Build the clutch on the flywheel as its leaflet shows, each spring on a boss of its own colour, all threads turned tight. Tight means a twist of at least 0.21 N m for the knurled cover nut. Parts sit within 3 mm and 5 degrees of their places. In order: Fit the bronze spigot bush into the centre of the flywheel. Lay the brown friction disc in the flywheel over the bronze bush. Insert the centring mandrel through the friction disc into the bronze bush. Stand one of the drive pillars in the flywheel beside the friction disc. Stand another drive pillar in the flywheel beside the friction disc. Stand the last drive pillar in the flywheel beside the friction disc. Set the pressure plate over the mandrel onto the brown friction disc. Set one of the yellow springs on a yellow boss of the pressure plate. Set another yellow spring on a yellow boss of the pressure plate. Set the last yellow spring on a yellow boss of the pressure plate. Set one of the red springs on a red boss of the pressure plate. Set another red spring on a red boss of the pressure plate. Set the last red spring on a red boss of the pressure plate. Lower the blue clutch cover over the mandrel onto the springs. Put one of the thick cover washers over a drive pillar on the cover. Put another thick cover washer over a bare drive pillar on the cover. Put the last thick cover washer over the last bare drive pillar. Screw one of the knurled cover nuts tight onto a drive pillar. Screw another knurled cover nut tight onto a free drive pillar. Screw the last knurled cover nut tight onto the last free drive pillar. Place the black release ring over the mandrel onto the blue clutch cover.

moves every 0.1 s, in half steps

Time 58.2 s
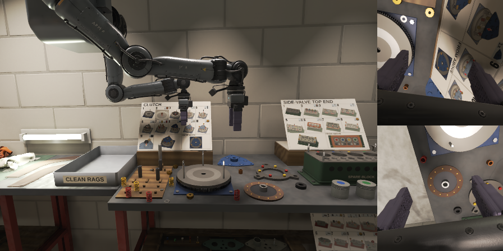C510 R544539452500600500505500600094e457478425 L492546529500600500505500600094e402503532

R500500500500500500460
R496504486500500500460 L488500497499502498500
R487512464500502500460 L470500492498506496500
R476524436500504500500 L446500484497510495500
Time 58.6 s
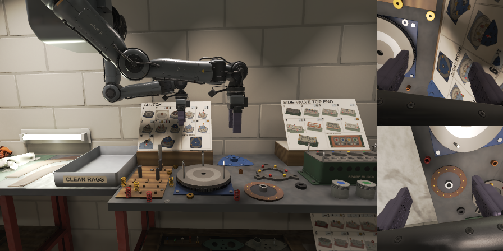C510 R542541446500600500506500600090e455480424 L488546528502600499508501600094e398503532

R471532416500504500500 L426500480498512492500
R466534405500504500460 L416500478498514490500
R465534402500506500467 L412498477497516488500
R466534401500506500500 L411498476497516488500
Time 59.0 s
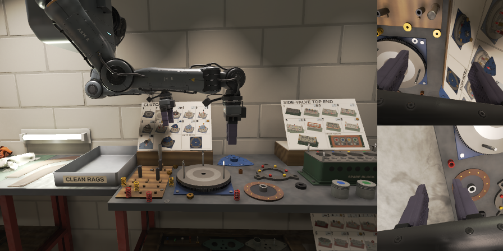C510 R535548425500600500510500599035e446489415 L469546523510599496520502598094e376498531

R469536402500506500500 L409498476499514489500
R469536402 L415498478499514489500
R467534403500504500500 L423500481498514490500
R466534401498506501500 L439500483498512492500
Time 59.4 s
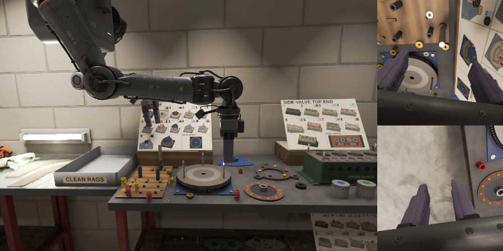C510 R527556403500600500514500599035e438494407 L451546518517598494530501595094e355486540

R466534401498506501500 L458500487500508496500
R468534404500506500500 L478500495499504498500
R468534400500506500500
R467534398499506498500
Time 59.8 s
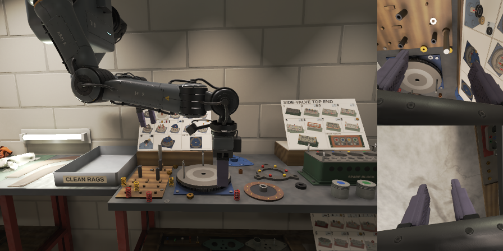C510 R520564381500600500518500598035e433496400 L446546517519598493533500595094e350480548

R467534403
R467534407500504500500
R470530408498506501500 L499500498
R476524425
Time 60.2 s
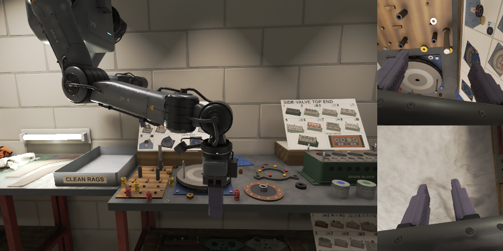C510 R513571360500600500522500598035e431496393 L446546516518598493533500595094e351481548

R482518449500502500500
R491510471
hold
R500502500
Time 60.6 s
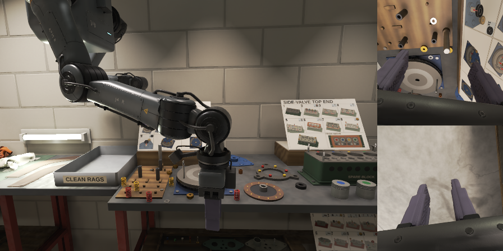C510 R511573355500600500522500598035e431495390 L446545517518598493533500595094e351481548

hold
hold
B500500503
B500499509
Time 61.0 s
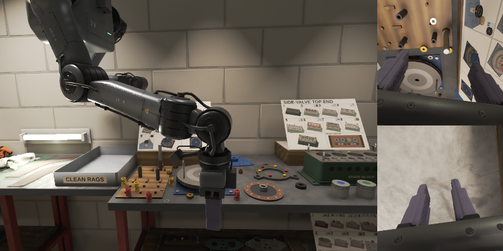C510 R512573356500600500521500598035e431495390 L446545517519598493532500595094e350481548

B500497518
L500500500 B500495528
B501494537
B501493545
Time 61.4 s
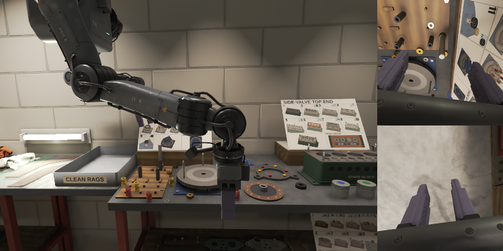C510 R522573365500600500512500599035e438495391 L441545520519598495523500597094e344481542

B501493553
B501492560
B501490565
B501489570
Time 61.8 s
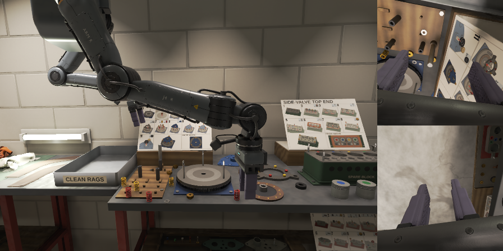C510 R540573388500600500493500600035e452495397 L431545524520598499504500600094e332481528

B502489574
B502489577
B502489579
B501488579
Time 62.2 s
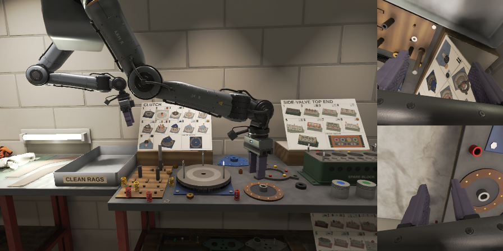C510 R556573421500600500469500595035e468495408 L418545527519598504480500598094e321481507

B501488578
B502489577
B502489574
B501489571
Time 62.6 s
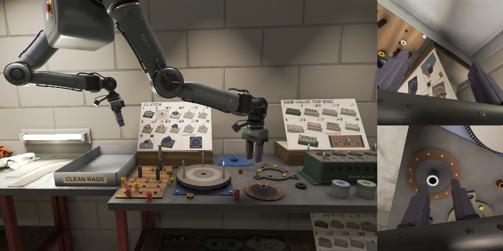C510 R564573456500600500448500585035e481495423 L405545526518598508457500590094e315480484

B501490566
B501491560
B501492553
B501494546
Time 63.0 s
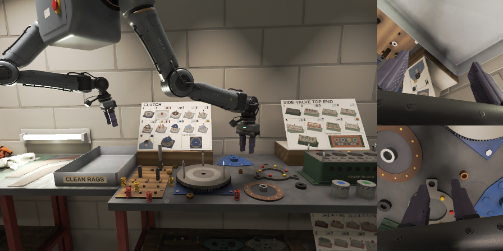C510 R564573483500600500433500575035e489495436 L395545523516598511442500581094e314480465

B501495538
B500496529
B500497520
B500498511
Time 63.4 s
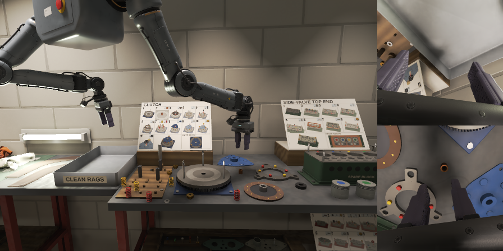C510 R562573495500600500428500569035e492495444 L390545522515598512435500576094e314481456

hold
hold
hold
hold
hold
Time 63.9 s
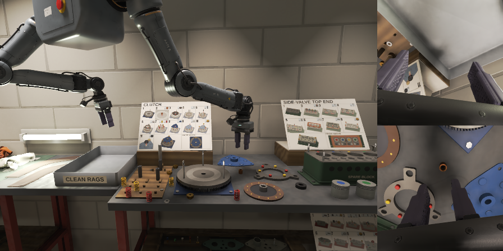C510 R562573495500600500427500569035e492495444 L390545522515598512435500576094e315481455

R500508500e500508500 L500508500e500508500
R500522500e500522500 L500522500e500522500
R500538500e500534500 L500538500e500536500
R500548500e503540501 L500548500e502542499
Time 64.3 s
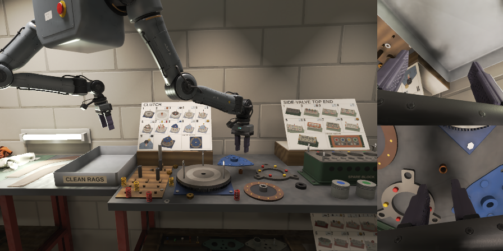C510 R562578495500600500427500569035e492499444 L390551522515598512435500576094e315485456

R500548500e503540501 L500548500e502542499
R502542499e500540500 L500542500e500540500
R500540500e500540500 L500540500e500540500
R500538500e500540500 L500538500e500540500
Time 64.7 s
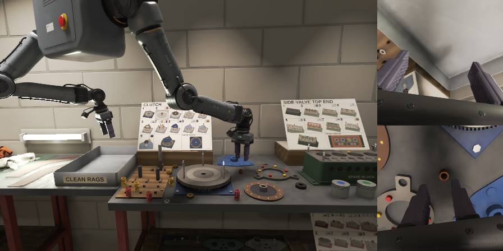C510 R563588495500600500427500569035e492508444 L390561522515598512435500576094e315494455

R500534500e497540499 L500534500e500538500
R500520500e496536497 L500522500e498532501
hold
hold
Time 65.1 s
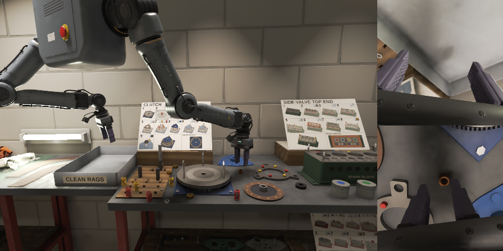C510 R562593495500600500427500569035e492515444 L390566522515598512435500576094e315501455

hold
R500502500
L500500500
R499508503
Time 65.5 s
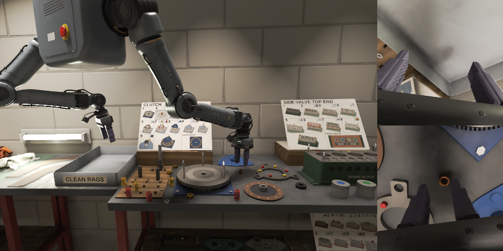C510 R562593495500600500427500569035e492515444 L390566522515598512435500576094e315500455

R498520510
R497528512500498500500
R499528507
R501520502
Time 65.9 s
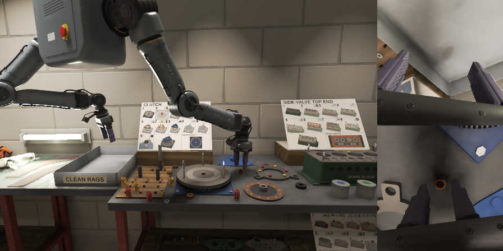C510 R562598497500600500427500568035e494513446 L390565522515598512435500576094e315501456

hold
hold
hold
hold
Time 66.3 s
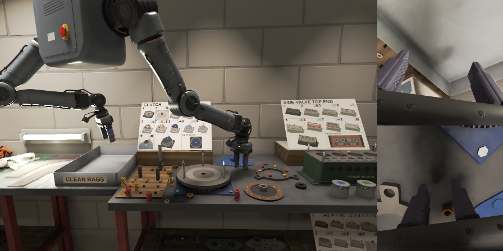C510 R562599497500600500427500568035e494513446 L390565522515598512435500576094e315501455

B500500504
B500500517
B500500535
B500500549
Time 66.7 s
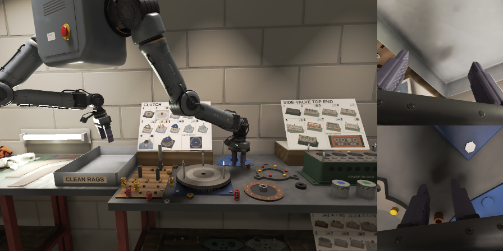C510 R560599505500600500423500564035e495513451 L387565521515598513431500573094e315501451

R498502501 B500500555
B500500553
B500500542
B500500525
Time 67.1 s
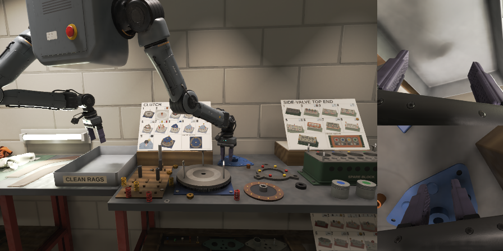C510 R549599529500600500414500551035e494513465 L376565518512598515421500561094e316500437

hold
hold
hold
hold
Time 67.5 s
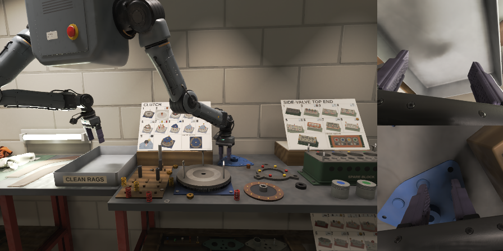C510 R548599531500600500414500550035e493513466 L375565517512598516420500560094e316501436

hold
R518498483
R538494464500502500500
R559492443500504500500
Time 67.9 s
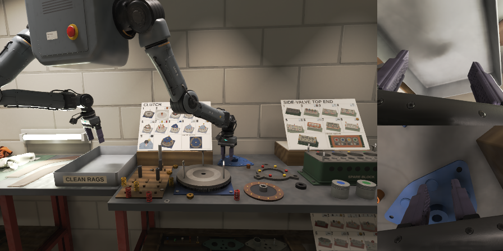C510 R552599527500600500414500551035e495513465 L375565517512598516420500560094e316501436

R570492432500504500500
R573492430500504500500
R567496435500504500500
R551504454500504500500
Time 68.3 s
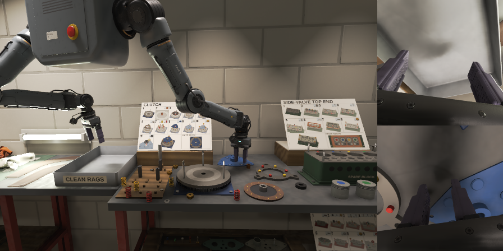C510 R568597512500600500415500553035e501512460 L375565517512598515420500560094e316501436

R531512472
R513510490
hold
hold
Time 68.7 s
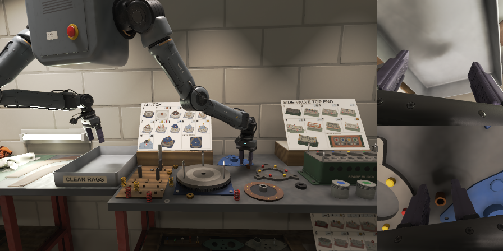C510 R572599509500600500416500554035e505510459 L375565517512598515420500560094e316501436

hold
R504486489500496500500
R507474477500490500500
R513476461500484500500
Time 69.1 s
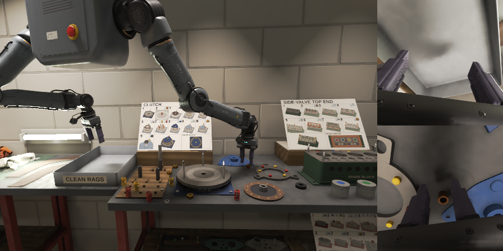C510 R572596506500600500414500551035e503511457 L375565517512598516420500560094e316501436

R515482453500480500500
R516486459499482498500
R510490471500488500500
R505496487500494500500
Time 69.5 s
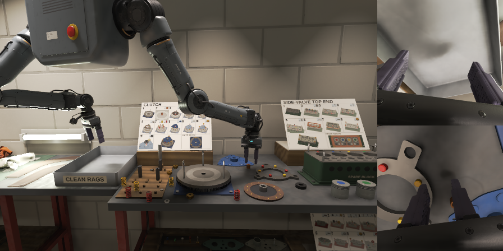C510 R575593497500600500408500540035e503513452 L375566517512598515420500560094e316501436

hold
R500500500
hold
B501500500
B509503500
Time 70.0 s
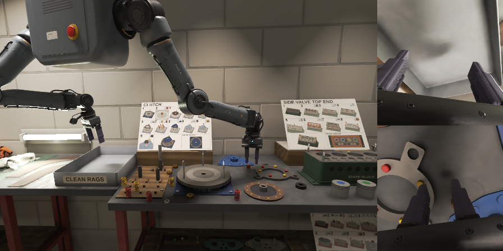C510 R576593497501600500408501539035e503513452 L375566517512598515420500560094e316501436

B523508499
B535511499
B538512500
B530509500
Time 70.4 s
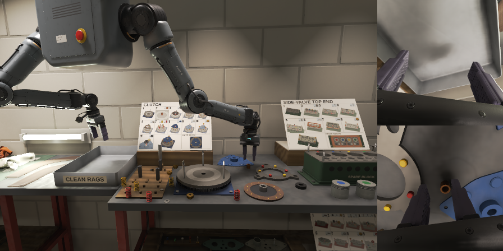C510 R576593511501600500408500539035e504513465 L376565532512598516420500560094e317500450

B514504500
hold
hold
hold
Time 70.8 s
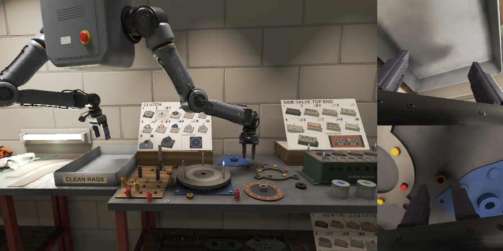C510 R577593514501600500408501540035e504513469 L376566534512598515420501560094e317501453

hold
hold
hold
R500514500
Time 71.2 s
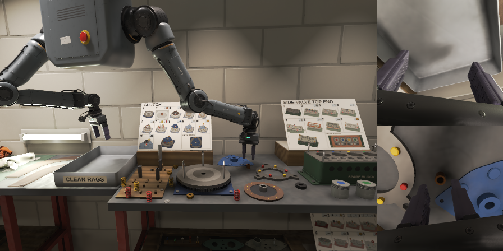C510 R577593514501600500408501539035e504513469 L376566535512598515420500560094e317501453

R501528502
R500530500
R500524500
hold
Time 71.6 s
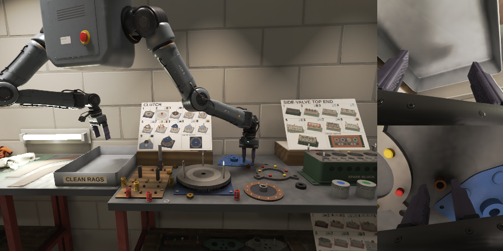C510 R577599514500600500408500539035e506511469 L376565535512598515420500560094e317501453

R500502500
hold
hold
R500514500501498502500
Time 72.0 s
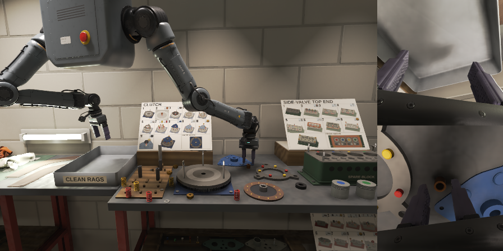C510 R577600514500600500408500539035e506511469 L376565535512598515420500560094e317501453

R500524500501498502465
R503516501
R500506500
R498502501
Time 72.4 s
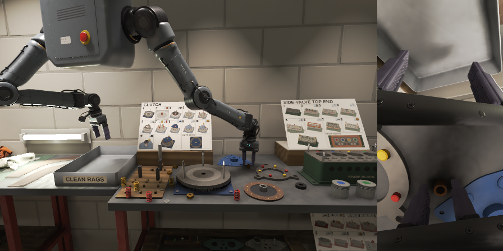C510 R577603514500600500408500539030e509510471 L376565535512598515420500560094e317501453

hold
hold
hold
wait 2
R500484500
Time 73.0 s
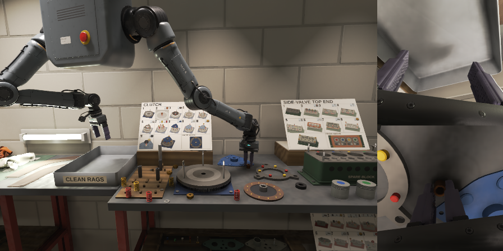C510 R577603514500600500408500539018e508510471 L376565535512598515420500560094e317501453

R500468500
R500456500
R500452500
R502460499
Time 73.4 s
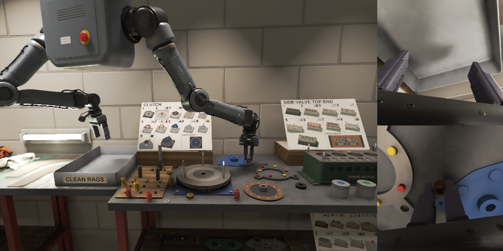C510 R577594514500600500408500539018e505512469 L376565535512598515420500560094e317501453

R500474500
R500486500
hold
hold
B499500500
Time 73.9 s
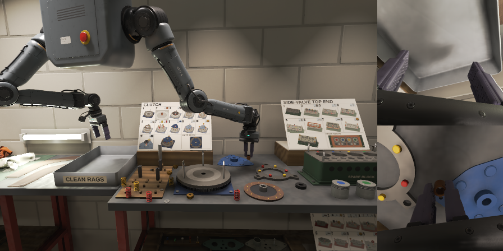C510 R577590514500600500408500539018e504513469 L376565535512598515420500560094e317501453

B493498500
B481494500
B468490501
B456486501
